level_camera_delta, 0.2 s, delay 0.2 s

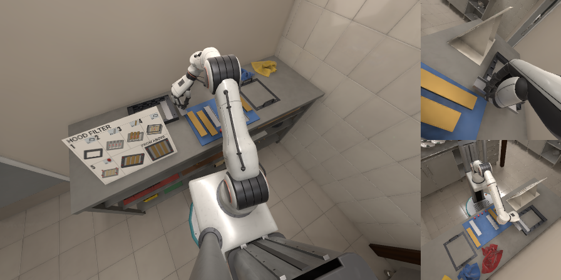R -178 702 669, -3 100 1, -89 -3 -45, 0, tips 22 58 176, 34 75 178, 10 76 177, -14 61 80, -31 59 72. Base. Camera 1640, 0 87 50, 100 0 0

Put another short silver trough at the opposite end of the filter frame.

R397500506503501501500t503526489i497488495m498487493r500500500l501500500
